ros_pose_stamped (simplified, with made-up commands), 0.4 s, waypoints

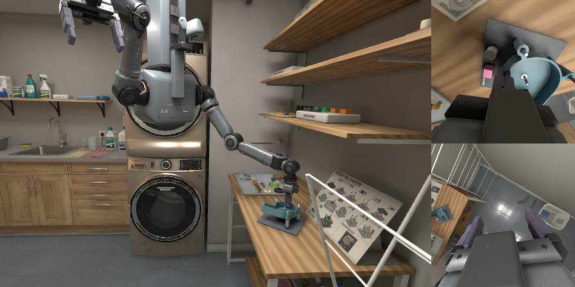R 508 -500 1645, 43 0 -90, 0 -100 0, 94. L 584 385 972, 0 0 -100, 26 -97 0, 4. Base. Camera 1111 -682 1515, -71 68 -19, 69 72 3
right_pose: {position: {x: 0.5076, y: -0.4998, z: 1.6448}, orientation: {x: 0.975, y: 0.001, z: 0.222, w: 0.001}}
right_gripper: {position: 0.0940}
left_pose: {position: {x: 0.5837, y: 0.3845, z: 0.9720}, orientation: {x: 0.992, y: 0.129, z: 0.000, w: 0.001}}
left_gripper: {position: 0.0040}
base: {forward: 0.0000, left: 0.0000, turn_left: 0.000}

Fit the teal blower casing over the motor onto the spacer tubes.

right_pose: {position: {x: 0.5076, y: -0.4998, z: 1.6449}, orientation: {x: 0.975, y: 0.001, z: 0.222, w: 0.001}}
left_pose: {position: {x: 0.5828, y: 0.3843, z: 0.9710}, orientation: {x: 0.992, y: 0.128, z: 0.000, w: 0.001}}
left_gripper: {position: 0.0250}
base: {forward: 0.0002, left: 0.0001, turn_left: 0.000}
